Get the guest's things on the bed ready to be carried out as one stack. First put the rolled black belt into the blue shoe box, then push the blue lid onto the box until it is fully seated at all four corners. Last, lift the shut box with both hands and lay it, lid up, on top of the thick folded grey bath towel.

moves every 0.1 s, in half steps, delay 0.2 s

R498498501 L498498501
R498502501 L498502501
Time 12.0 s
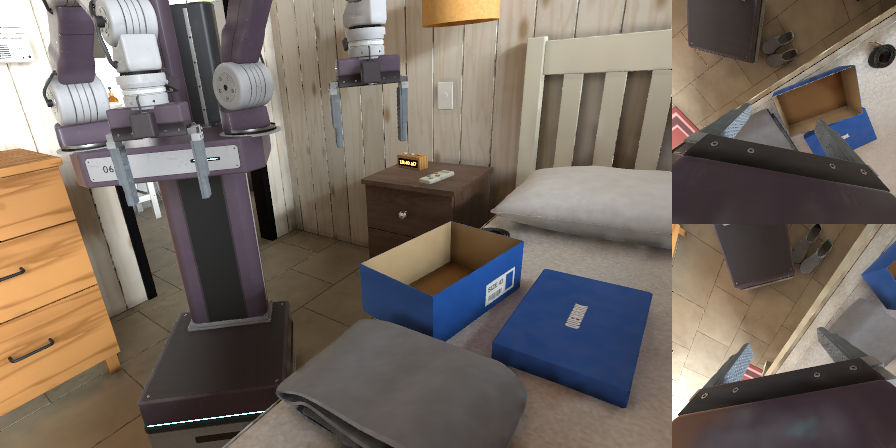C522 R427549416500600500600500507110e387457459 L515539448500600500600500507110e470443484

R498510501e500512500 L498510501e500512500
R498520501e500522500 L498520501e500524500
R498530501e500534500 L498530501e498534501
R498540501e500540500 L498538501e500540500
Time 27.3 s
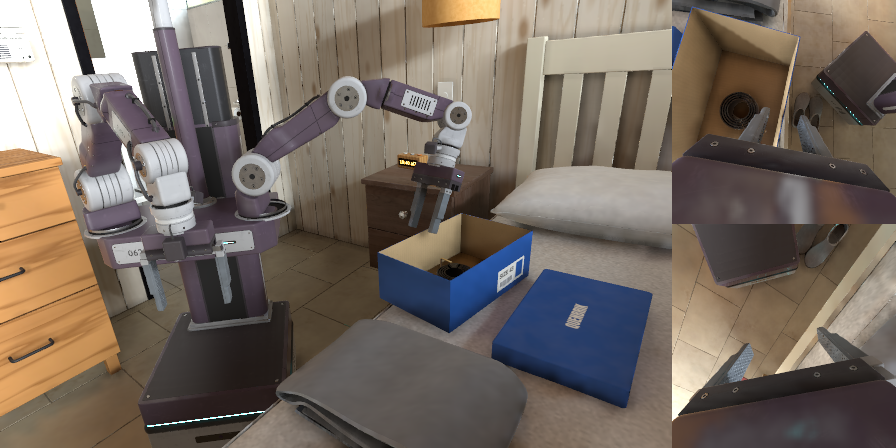C522 R427601416500600500600500507110e387508459 L545601476467591474437499578050e507520498

L494518497
hold
hold
hold
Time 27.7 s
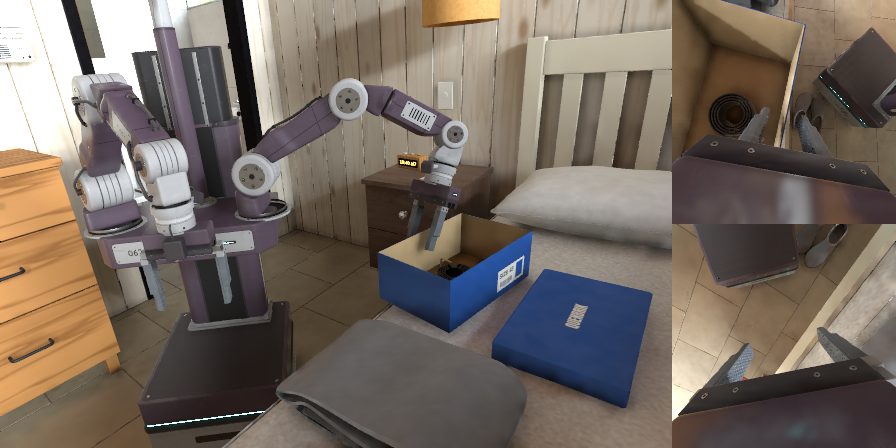C522 R427601416500600500600500507110e387508459 L543608475467591474437499578050e507521497

L498498501500500500460
L498498501500500500460
L498498501500500500460
L498498501500500500462
hold
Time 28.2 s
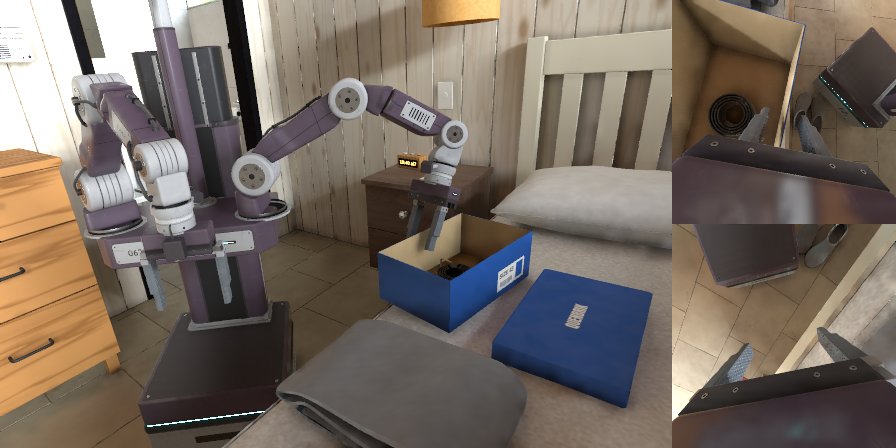C522 R427601416500600500600500507110e387508459 L543608475467591474437499578023e507521497

hold
hold
hold
L496498522500480500500
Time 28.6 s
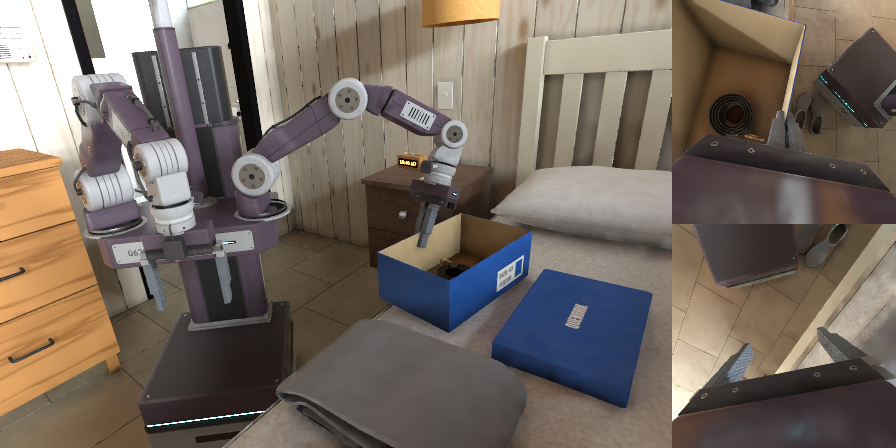C522 R427601416500600500600500507110e387508459 L543608475467591474437500578002e507521497

L494498544500462500500
L494498553500452500500
L500498547500454500500
L509496534500454500500
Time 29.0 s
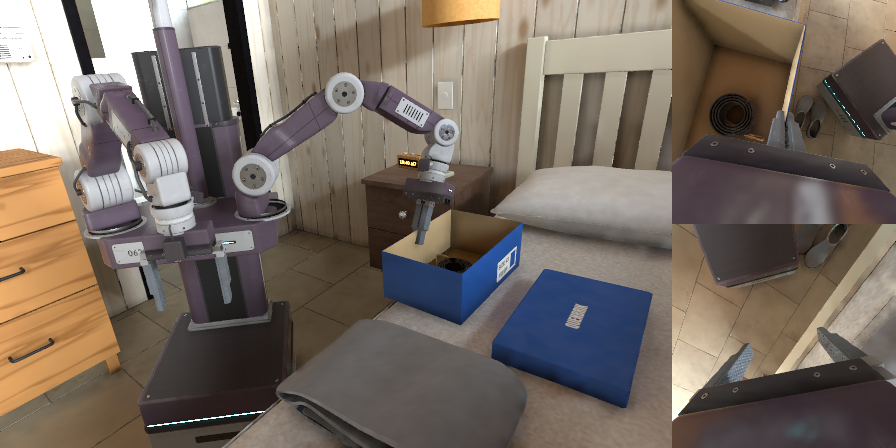C522 R427601416500600500600500507110e387508459 L542608482474591467421500562002e504516503

L515496524500454500500
L520496516500454500500
L524498515500454500500
L526498515500454500500
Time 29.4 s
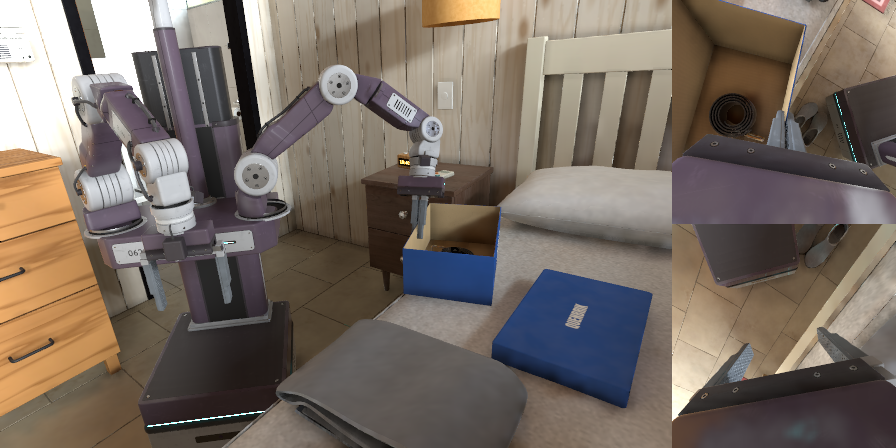C522 R427601416500600500600500507110e387508459 L546608487486591460405500532002e501513509

L532496517500454500500
L534498516500454500500
L537498519500456500500
L545498528500460500500
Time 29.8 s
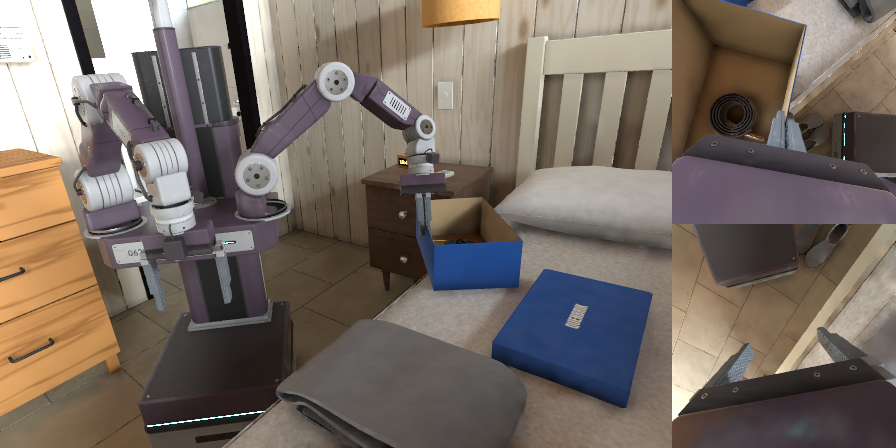C522 R427601416500600500600500507110e387508459 L552608491500591458400500498002e499511511

L557498538500464500500
L562498544502466499500
L558498544502468499500
L536498529502480499500
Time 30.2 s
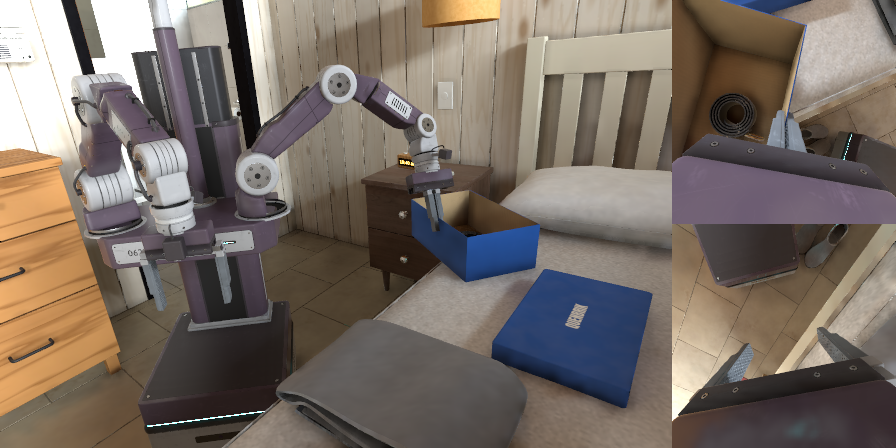C522 R427601416500600500600500507110e387508459 L564608498511591459404499471002e502515514

L513498511
hold
L498498501500500500500
L498498501
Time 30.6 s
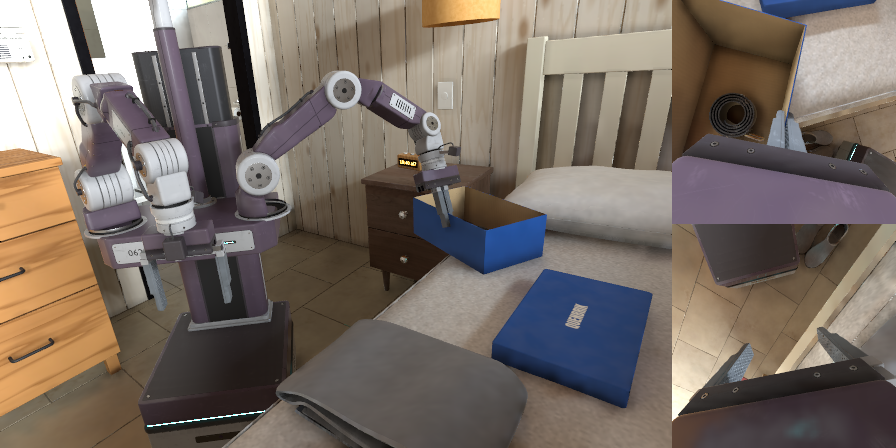C522 R427601416500600500600500507110e387508459 L569608502515591461407500463002e503517516

hold
L499496498500500500540
L499498498500500500540
L497498499500500500540
L498498501500500500528
hold
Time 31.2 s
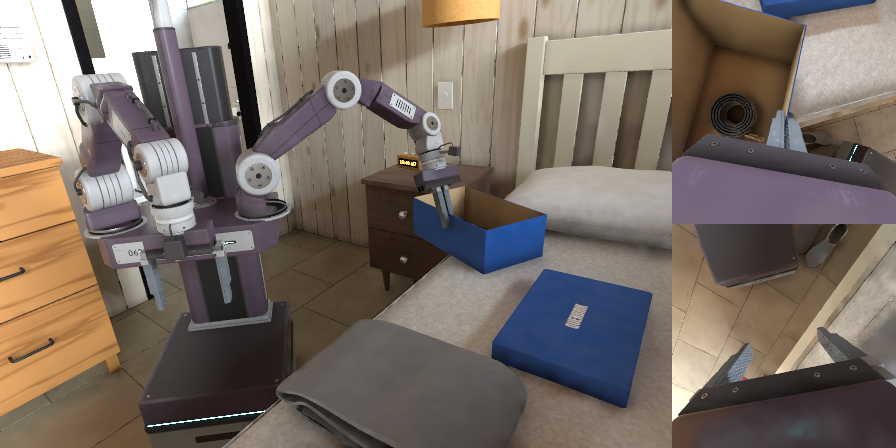C522 R427601416500600500600500507110e387508459 L569608502515591461407500463032e503517516

hold
L496478505
L491440516
L488412524
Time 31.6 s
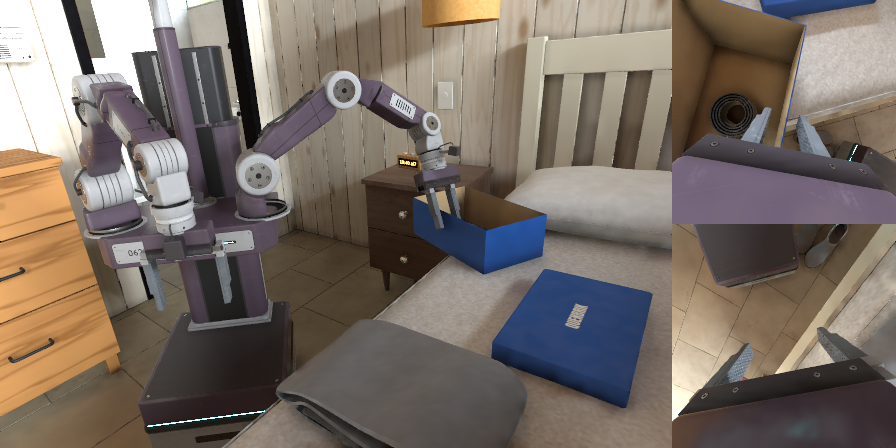C522 R427601416500600500600500507110e387508459 L569608502515591461407500463045e502516516

L487404527
L489426522
L492464511
hold
